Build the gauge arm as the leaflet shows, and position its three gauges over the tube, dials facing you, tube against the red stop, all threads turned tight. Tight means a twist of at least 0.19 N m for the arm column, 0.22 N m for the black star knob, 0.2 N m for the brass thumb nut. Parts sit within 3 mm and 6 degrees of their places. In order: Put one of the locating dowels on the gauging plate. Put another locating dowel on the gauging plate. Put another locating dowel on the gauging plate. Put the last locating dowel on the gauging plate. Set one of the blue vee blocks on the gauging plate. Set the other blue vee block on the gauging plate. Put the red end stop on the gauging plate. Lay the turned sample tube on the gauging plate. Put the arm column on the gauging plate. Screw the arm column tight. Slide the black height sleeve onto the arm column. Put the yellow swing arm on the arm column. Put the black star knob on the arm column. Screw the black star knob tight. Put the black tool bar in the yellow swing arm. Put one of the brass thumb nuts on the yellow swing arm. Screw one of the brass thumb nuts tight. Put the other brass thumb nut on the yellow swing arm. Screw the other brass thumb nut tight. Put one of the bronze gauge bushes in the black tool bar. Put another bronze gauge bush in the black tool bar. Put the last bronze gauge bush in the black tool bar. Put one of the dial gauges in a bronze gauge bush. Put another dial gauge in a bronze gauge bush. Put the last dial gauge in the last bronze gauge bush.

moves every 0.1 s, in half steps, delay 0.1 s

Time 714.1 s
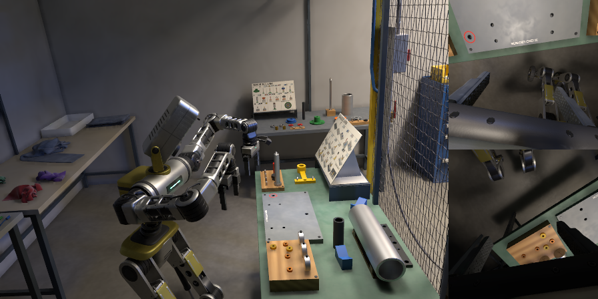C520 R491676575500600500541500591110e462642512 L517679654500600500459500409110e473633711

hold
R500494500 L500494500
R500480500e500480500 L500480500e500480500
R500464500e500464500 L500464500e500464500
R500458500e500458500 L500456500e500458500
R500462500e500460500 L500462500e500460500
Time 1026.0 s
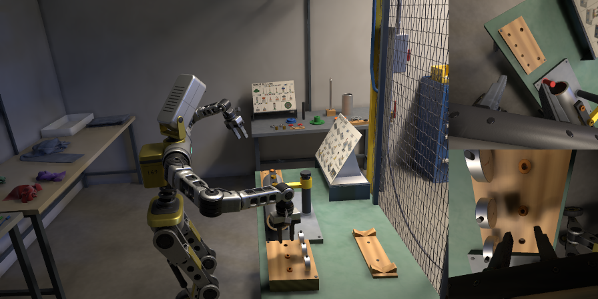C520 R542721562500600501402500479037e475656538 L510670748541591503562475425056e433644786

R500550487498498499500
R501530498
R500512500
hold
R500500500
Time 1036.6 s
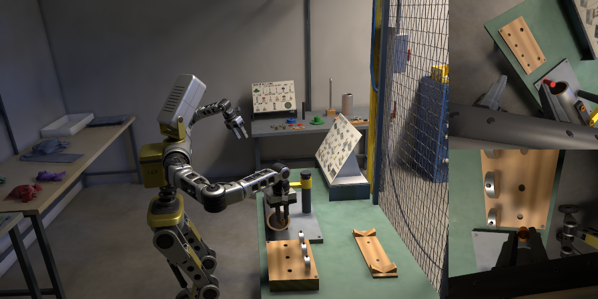C520 R541702578500600499403500475021e479651540 L510670748540591503562475425056e433644786

R499452595500496500500
R500450597500496500500
R500454597
R501462595500498500500
R499472588
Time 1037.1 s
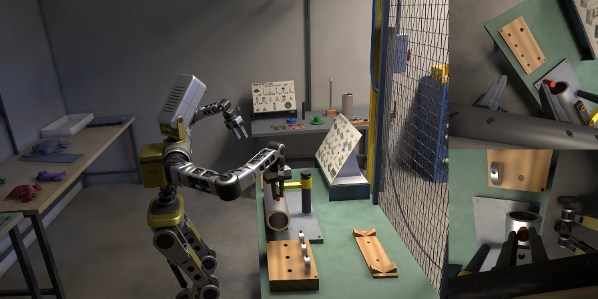C520 R541689604500600499404500472021e492647552 L510670748541591503562475425056e433644786

R499494564
R499514536
R500514513503498500500
R500506503
R500500500
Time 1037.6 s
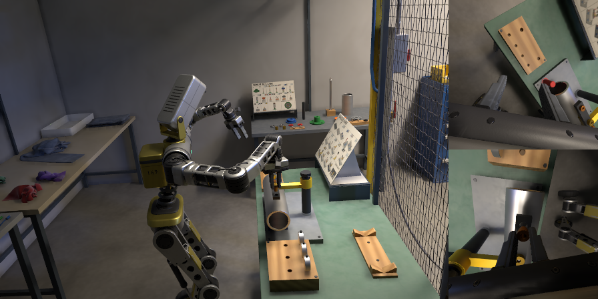C520 R540687619500600499404499471021e499646561 L510670748541591503562475425056e433644786

hold
R500502500
R500510500
R500522500
R500526500
R500526500
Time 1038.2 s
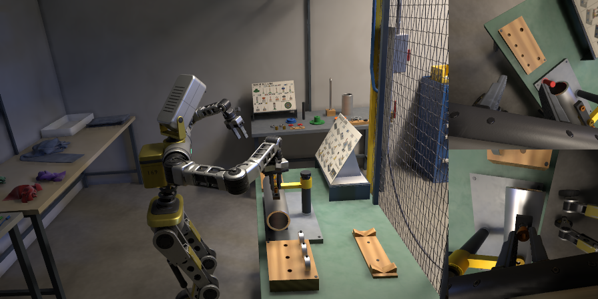C520 R540689619500600500405500470021e499647561 L510670748541591503562475425056e433644786

R500524500
R499522502
R499512502
hold
hold
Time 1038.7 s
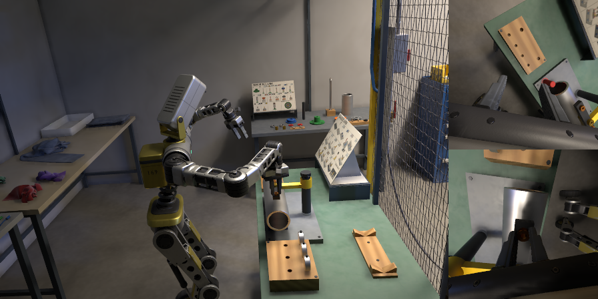C520 R540695619500600500405500470021e499650561 L510670748541591503562475425056e433644786

R500504503499500502516
hold
R500504500500500500500
hold
R500490500
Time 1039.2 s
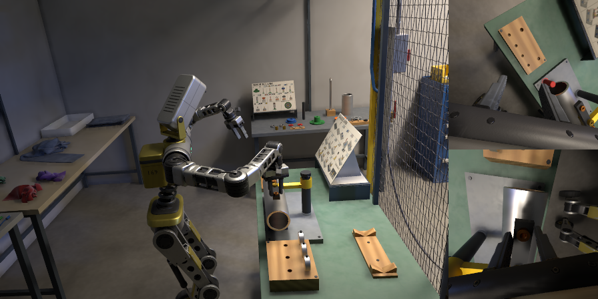C520 R540695619500600500405500470037e499650561 L510670748541591503562475425056e433644786

R502476501
R504464493500502500500e498478499
R507462480502504501500
R519474459504506501500
R530500436509510502500
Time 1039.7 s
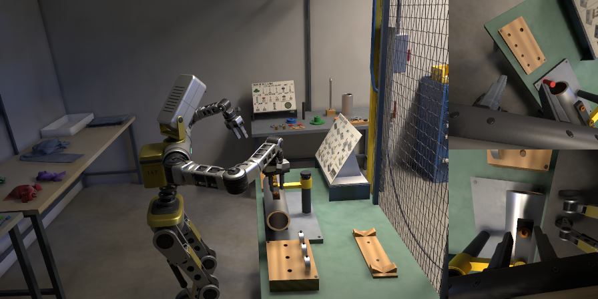C520 R542688616499600501404500472037e498646560 L510670748541591503562475425056e433644786

R537522419512514502505
R538532414513518503500
R536536416516522503500
R537540419517526501500
R537546421517524501500
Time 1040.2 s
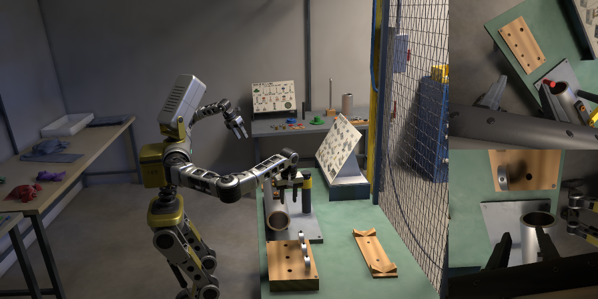C520 R552695594498599514401500488042e492650551 L510670748541591503562475425056e433644786

R536554426516520500500
R530568439511516499500
R520584457507512498500
R512592476504508498500
R505592491
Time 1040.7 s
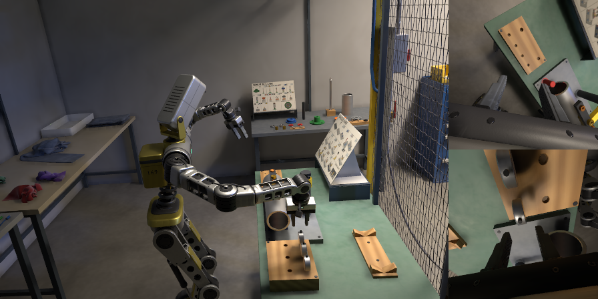C520 R559714578501597525400500504042e488657549 L510670748541591503562475425056e433644786

R501578498
R500554500
R500530500
hold
hold
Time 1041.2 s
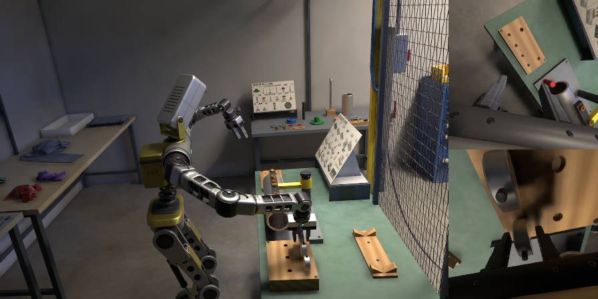C520 R560729577501597525400500505042e489664551 L510670748541591503562475425056e433644786

hold
hold
R500502500
R500504500502500501467
hold
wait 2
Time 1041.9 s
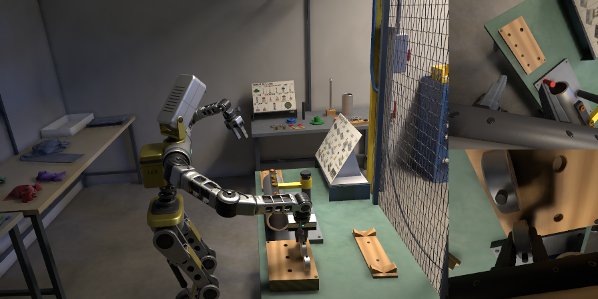C520 R560729577501597526400499505022e489664551 L510670748541591503562475425056e433644786

R500496500
R500484500
R500468500
R500452500
R500442500
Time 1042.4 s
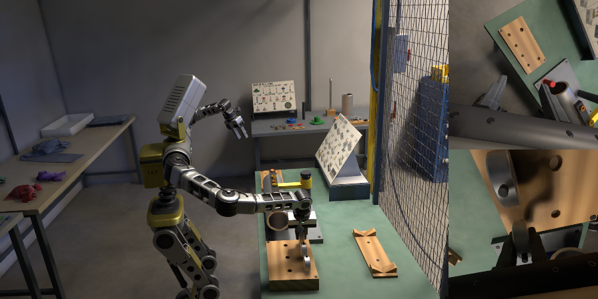C520 R560725577501597526400499505020e489663551 L510670748541591503562475425056e433644786

R499434504
R498428514
R495422537
R491418558e504464501
R489420572
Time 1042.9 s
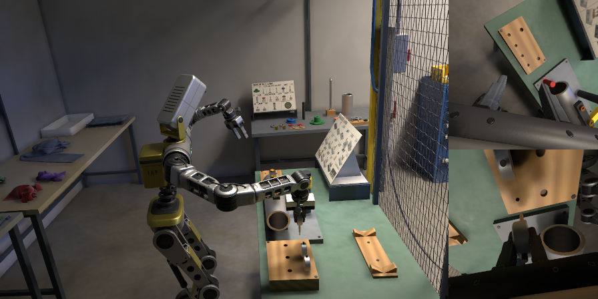C520 R559708581501597526400500505020e489657549 L510670748541591503562475425056e433644786

R488426576
R489430579
R487430581
R487428581
R489428582
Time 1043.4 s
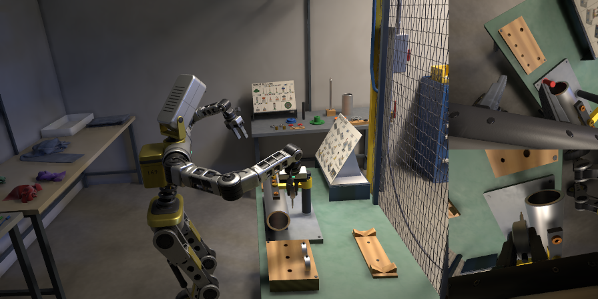C520 R555686604501597526400500505020e493648553 L510670748541591503562475425056e433644786

R488432583
R486438585
R487448591
R486458598
R485472602
